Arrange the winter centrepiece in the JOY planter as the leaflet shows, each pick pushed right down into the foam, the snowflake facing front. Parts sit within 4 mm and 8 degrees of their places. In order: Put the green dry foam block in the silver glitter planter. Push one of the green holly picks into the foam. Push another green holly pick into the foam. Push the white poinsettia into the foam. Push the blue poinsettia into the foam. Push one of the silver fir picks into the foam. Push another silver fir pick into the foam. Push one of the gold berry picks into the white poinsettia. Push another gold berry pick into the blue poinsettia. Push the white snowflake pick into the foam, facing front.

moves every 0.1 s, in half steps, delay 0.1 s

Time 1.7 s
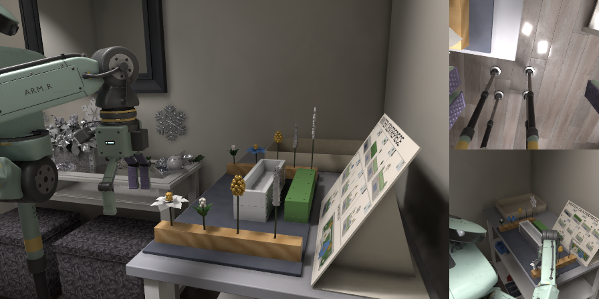C513 R450558401500600500486500401120e377523354

hold
R500494500
R500482500e500482500
R500466500e500466500
R500462500e500458500
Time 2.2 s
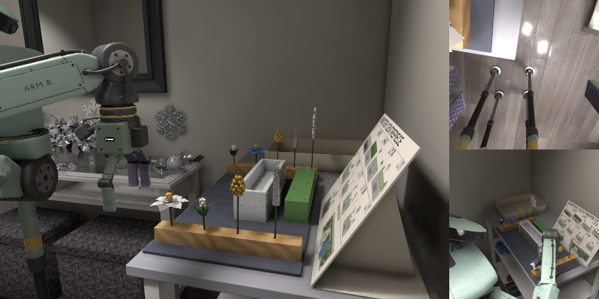C513 R450554401500600500486500401120e377519354

R500470500e500468500
R500486500
hold
hold
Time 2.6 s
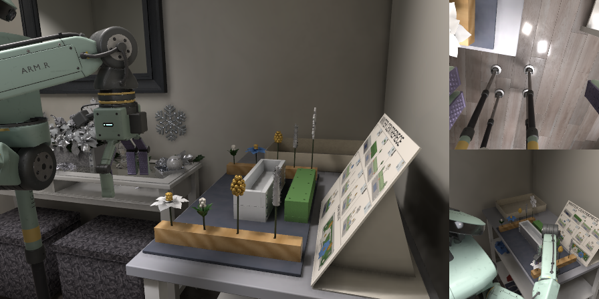C513 R450550401500600500486500401120e377515354

hold
hold
R510496516500496500500
R524492533500494500500
R541486555500490500500
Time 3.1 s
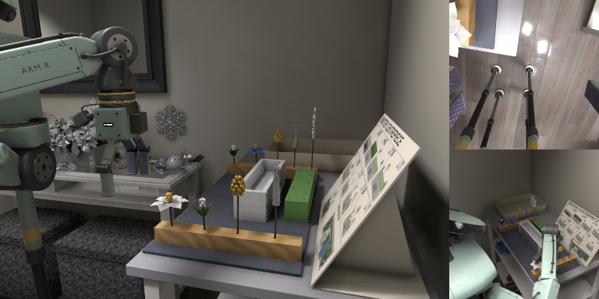C513 R451550403500600500488500401120e381514354

R552482569500486500500
R561478581500484500500e592458532
R564478583500484500500e605476534
R562476585501482499500e615494535
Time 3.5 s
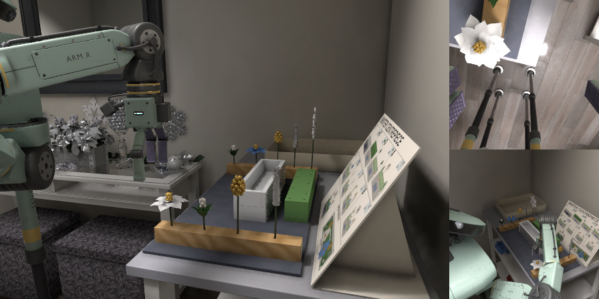C513 R462546417499600500497500400120e400507360

R562478582501482499500
R564478583500482497500
R562478585499484499500e596494559
R558478581501484499500e596508559
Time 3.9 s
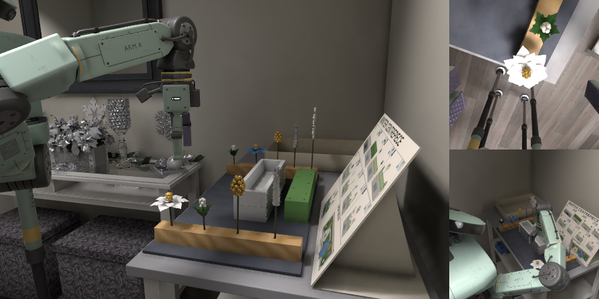C513 R475541435500600500510500401120e422505371

R555482572501486499500
R545486559501488499500
R530490541500492497500
R516494521
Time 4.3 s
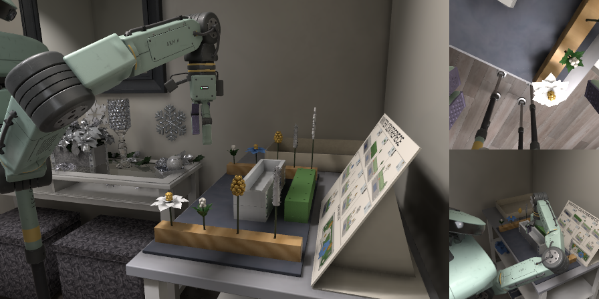C513 R486538449499600500519500402120e435505381

hold
R501500499500500500500
hold
R500500500
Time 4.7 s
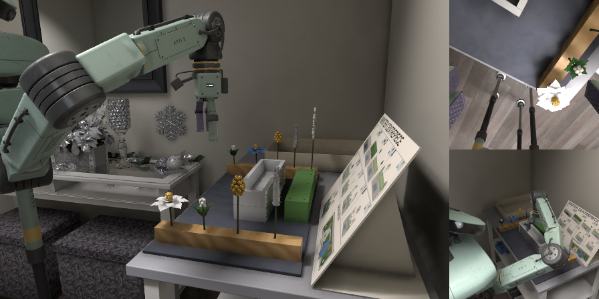C513 R487537450500600500521500402120e436505382

hold
B500503498
B501508496
B502515492
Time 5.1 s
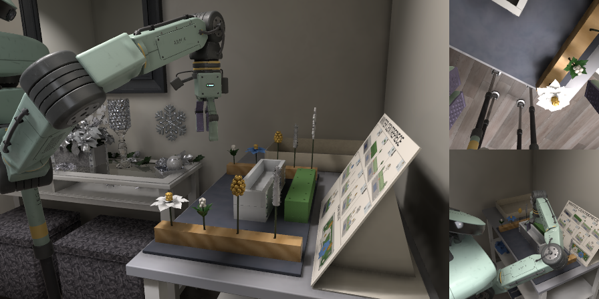C513 R487537451500600500520500402120e436505383

B503521489
B504526486
B504531484
B505535482
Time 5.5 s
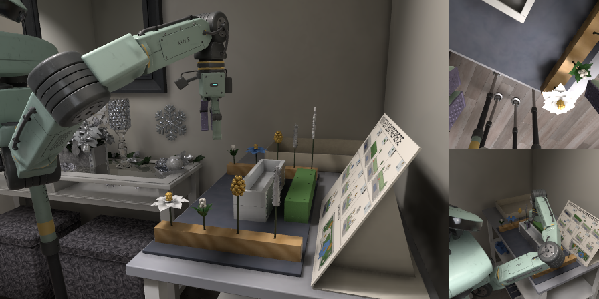C513 R490537454500600500516500401120e436505388

B506538480
B506541478
B506543477
B506544477
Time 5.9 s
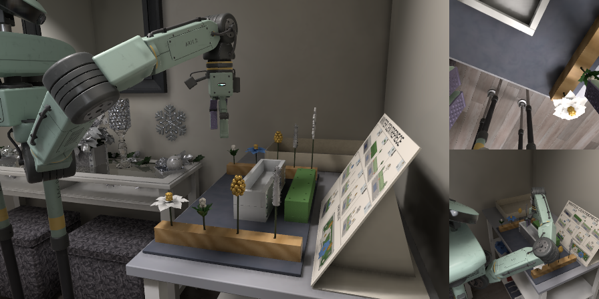C513 R496537460500600500510500401120e438505398

B507544477
B507542478
B506540479
B505537480
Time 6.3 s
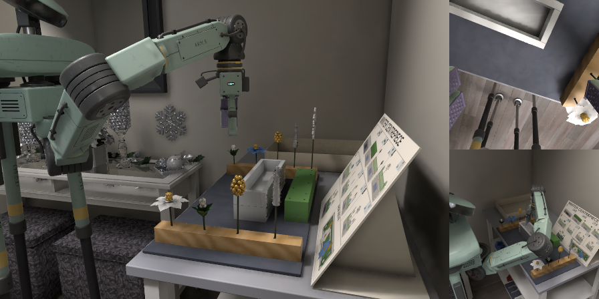C513 R502537466500600500504500400120e440505408

B505534481
B504530484
B503525487
B503520490
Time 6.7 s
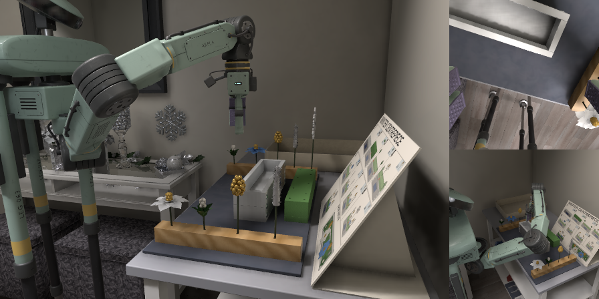C513 R506537470500600500499500400120e441505415

B502513493
B501507496
hold
B500501500
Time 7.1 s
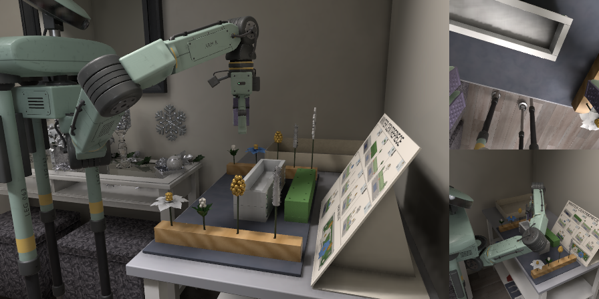C513 R507537471500600500498500400120e442505417

B500501499
B500503498
B501504498
B501505498
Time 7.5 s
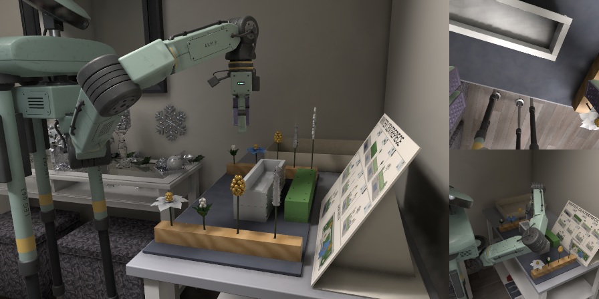C513 R508537471500600500497500400120e442505417

B501506497
B501507496
B501507496
B501508496
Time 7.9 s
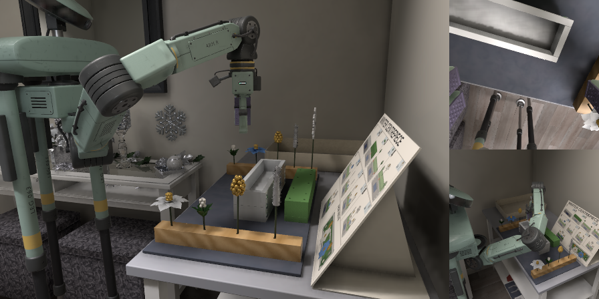C513 R509537472500600500496500400120e443505418

B501509496
B501509495
B501510495
B501510495
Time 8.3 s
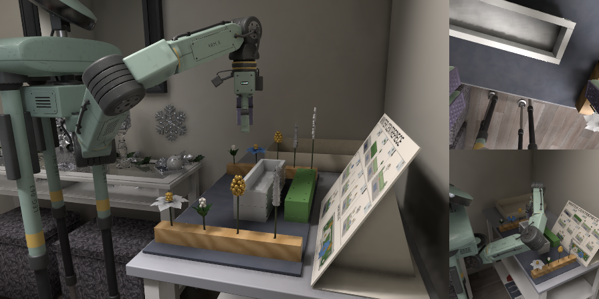C513 R510537473500600500495500400120e443505420

B501511494
B502511494
B502511494
B502511495
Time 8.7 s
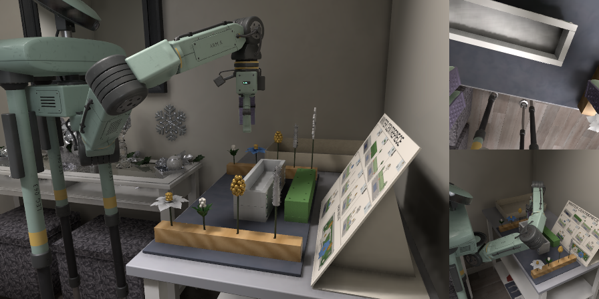C513 R512537475500600500493500400120e444505423

B501511494
B501511494
B501511494
B502511494
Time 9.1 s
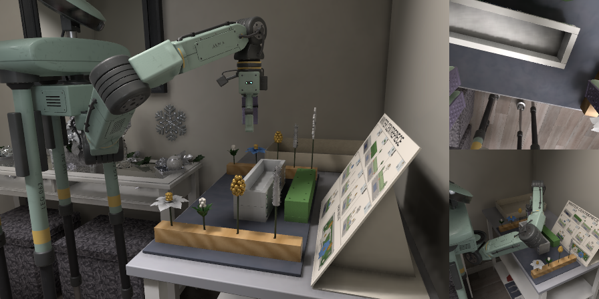C513 R513537476500600500492500400120e445505425

B502510494
B501510495
B501510495
B501509495
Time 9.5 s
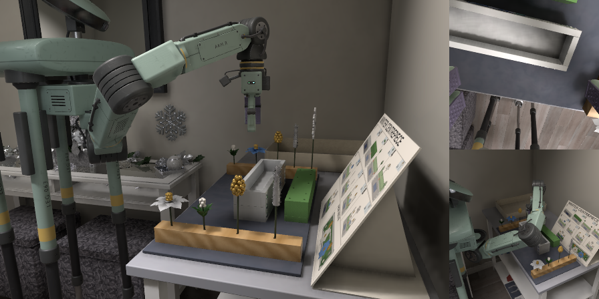C513 R515537477500600500490500400120e446505428

B501508496
B501508496
B501507496
B501506497
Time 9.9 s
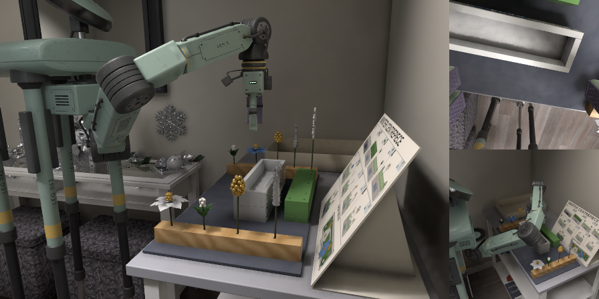C513 R516537478500600500489500401120e446505429

B501505497
B501505498
B500504498
B500503499
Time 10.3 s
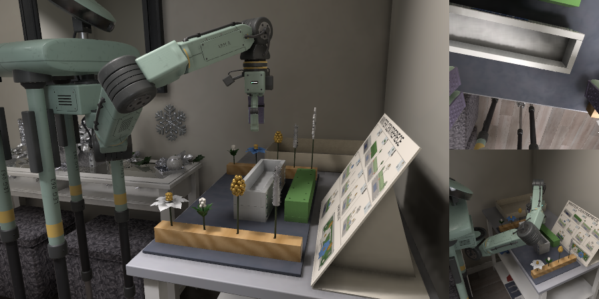C513 R517537479500600500488500401120e447505430

hold
hold
hold
hold
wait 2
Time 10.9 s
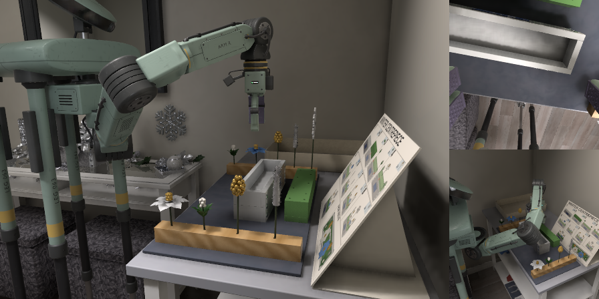C513 R517537479500600500488500401120e447505430

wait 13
B503499500
B514497499
B530493498
B544490496
B551488496
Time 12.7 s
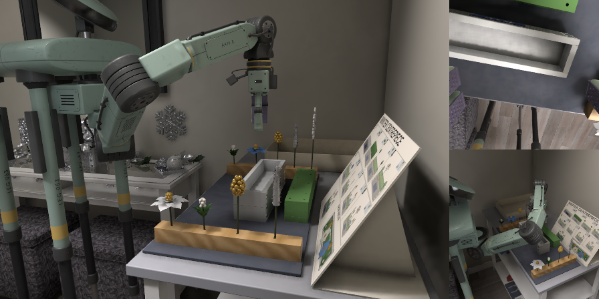C513 R523537473500600500488500401120e455505423

B548488496
B537491498
B521495498
hold
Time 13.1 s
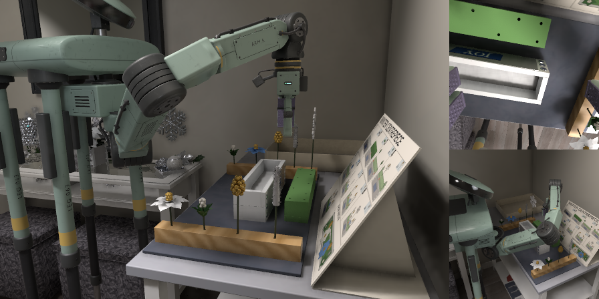C513 R537537459500600500487500401120e467505411

hold
hold
hold
hold
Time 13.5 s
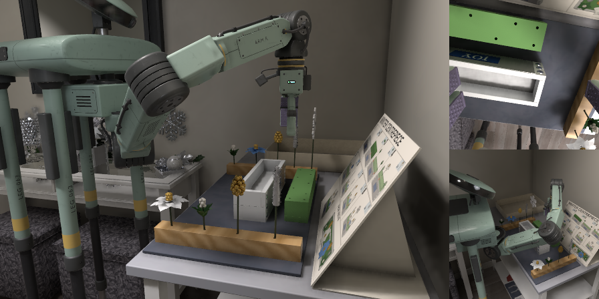C513 R537537459500600500487500401120e466505412

hold
hold
hold
R507514513500522500460
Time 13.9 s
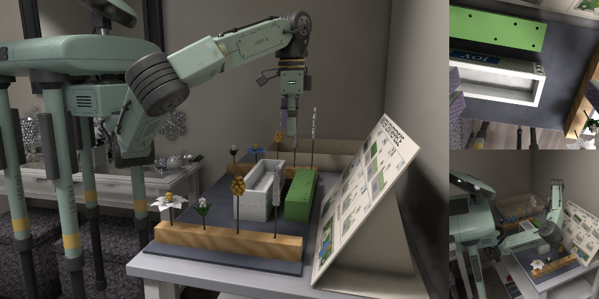C513 R537537459500600500487500401120e466505412

R514526525500546500460e518504507
R520536537500564500460e528510508
R523540540500572500462e535520507
R521542541500574500500e535518510
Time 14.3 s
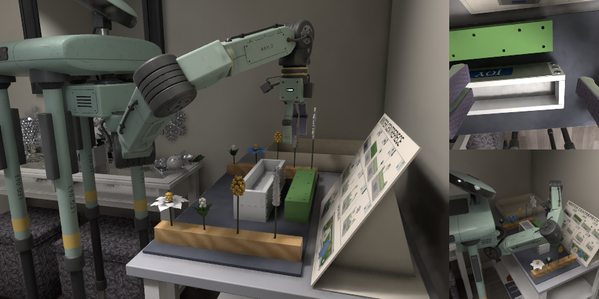C513 R542545466499600500442500418092e471507413

R521542541500572500500e537524508
R521542541501572499500e537522511
R523544542501574499500e534514514
R523544540500576500500e537522514
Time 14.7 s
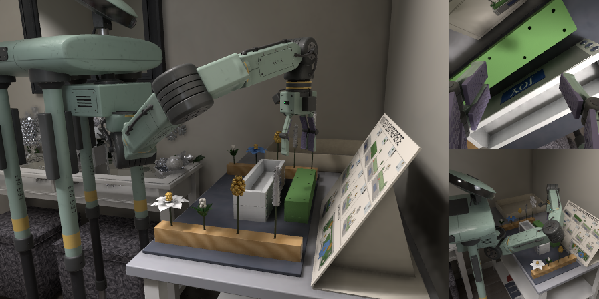C513 R546553474500600500412500452075e479511416

R521544538500574500500e535518516
R520548537501574499500e524508516
R517548531500572497500e517496517
R513546527499568499500e523520508
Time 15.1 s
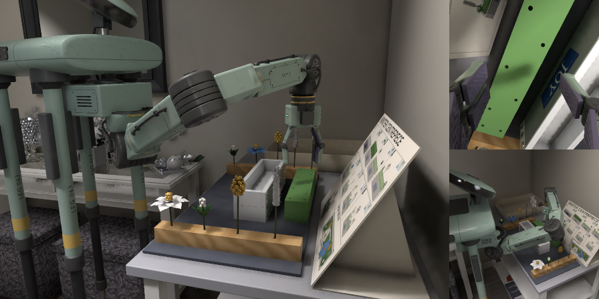C513 R550562481500600500400500503075e485513420

R510538518500558500500e521528501
R506524508501534499500
hold
R500500500
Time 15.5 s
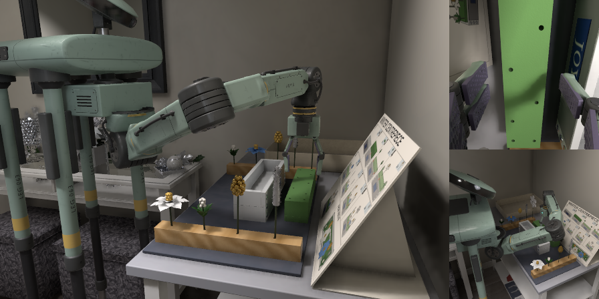C513 R551568484500600500405500530075e488516420

hold
R500502500
R500512500
R500526503
R500538503
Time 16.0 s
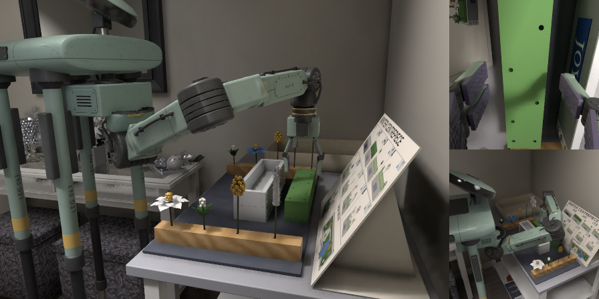C513 R551569484500600500405500530075e488517420

R499542501
R500540500
R500532500
R500520500
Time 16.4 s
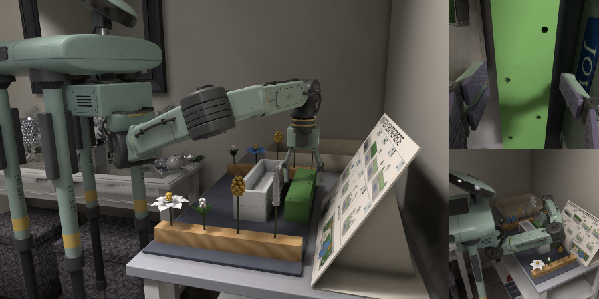C513 R551578484500600500405500530075e489521418

hold
hold
R500500500500500500461
hold
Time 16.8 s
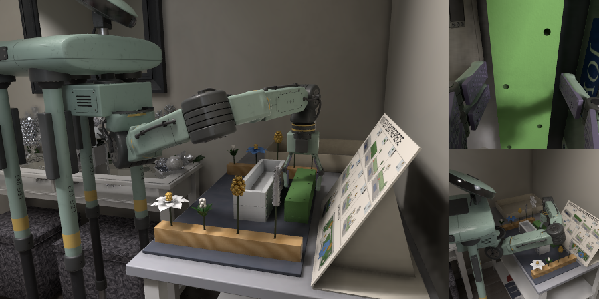C513 R551579484500600500404500530075e489522418

hold
hold
hold
hold
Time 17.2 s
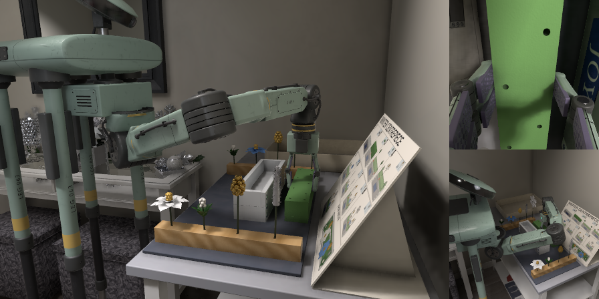C513 R551579484500600500404500530056e489522418

hold
hold
hold
hold
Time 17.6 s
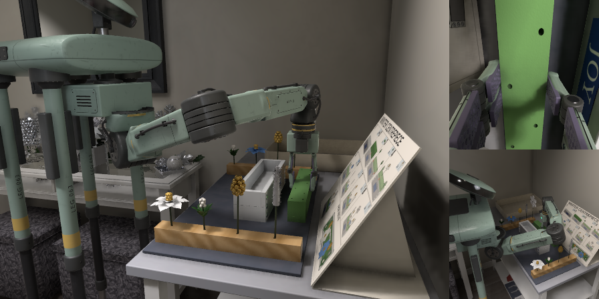C513 R551579484500600500404500530041e489522418

hold
hold
R500480500
R500454500500500500496e494478506
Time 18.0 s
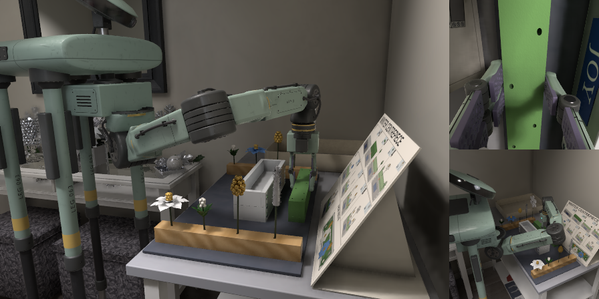C513 R551578484500600500404500530039e489521418

R500424500e492462511
R500408500e490456516
R500410500e494460517
R500428500501496501500e497470514
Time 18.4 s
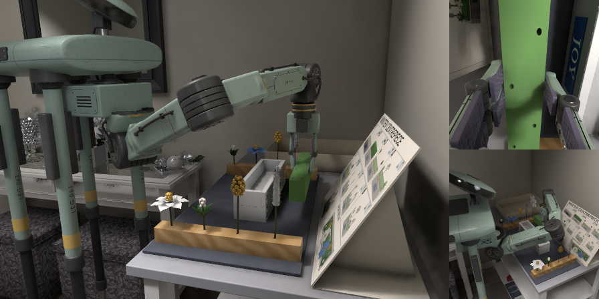C513 R551561484501600500405501530039e487513421

R500450503500474500500
R496466507500448500500
R490476516499430501500
R484482524499426501500
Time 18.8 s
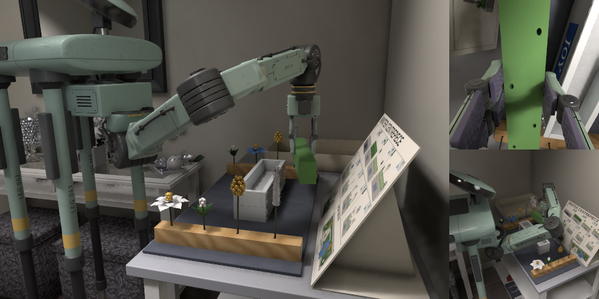C513 R550552486500600500400500498039e489513423

R477486534500426500500e516510510
R473488541500424500500e517510511
R472492542500426500500e520512514
R473496544500424500500e523516514
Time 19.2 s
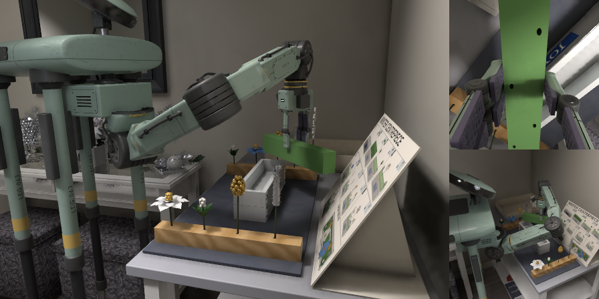C513 R545550493500600500415500447039e492515425

R472498542500424500500e523514517
R472496540499424501500
R470496535500424500500e511504511
R472496528501426501500e503490508
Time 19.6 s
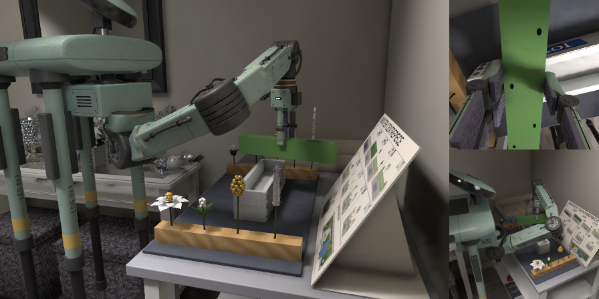C513 R539549502500600500455500410039e496518428

R472496520501424501500e503498506
R475496514500424500500e499496501
R476496504500424500500e493494496
R477494494500424500500e493500490
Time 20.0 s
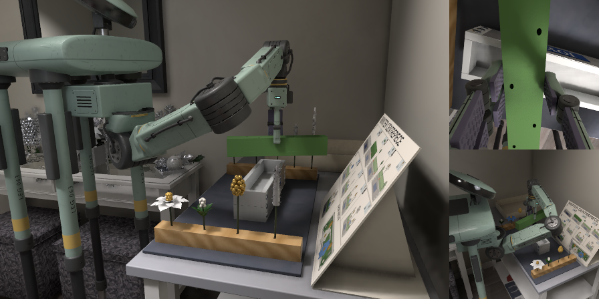C513 R534548505500600500509500400039e496516428

R477496486500424500500e484498484
R479496479500424500500e482498482
R477496472499426501500e473492476
R477498466499426501500e475502472
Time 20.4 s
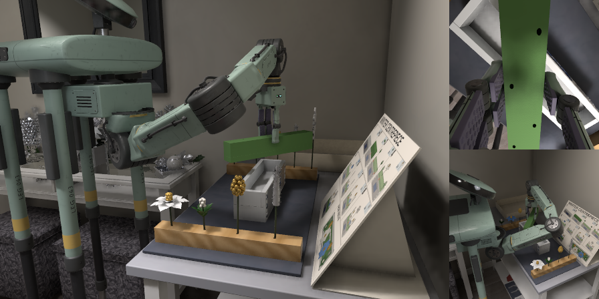C513 R529548501500600500560500420039e492516424

R480502463500426500500e470502470
R483508466500428500500e475510472
R483516469499436501500e470502473
R486524475499452501500e475506475
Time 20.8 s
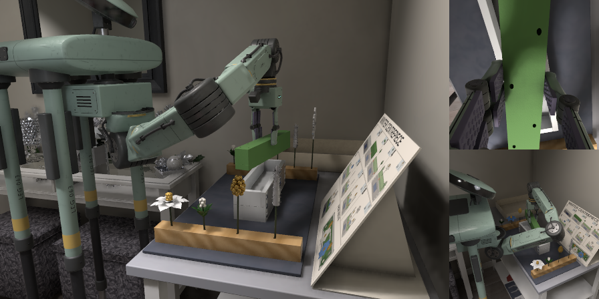C513 R525549494500600500591500459039e486517418

R490534482500474500500e484514482
R494540489e491522483
R499528496
hold
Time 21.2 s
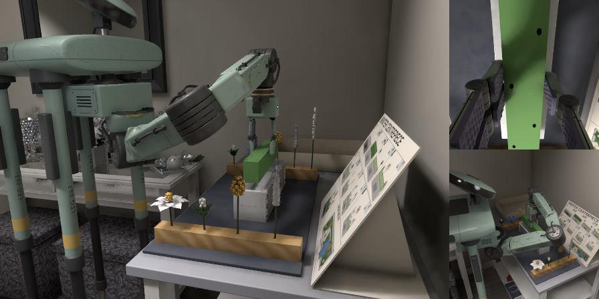C513 R524556491500600500595500470039e483520414

hold
hold
R499508499
R497516500
R497518500
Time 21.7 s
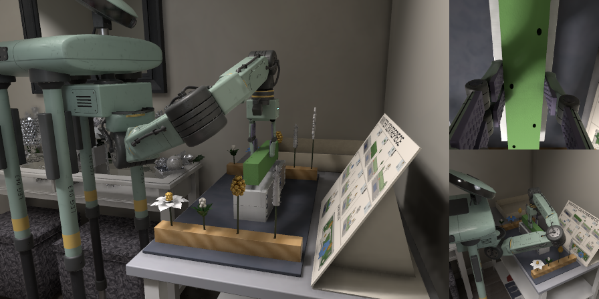C513 R523557491500600500595500470039e483521414

R500516500
R500518500
R500522500
R500530500
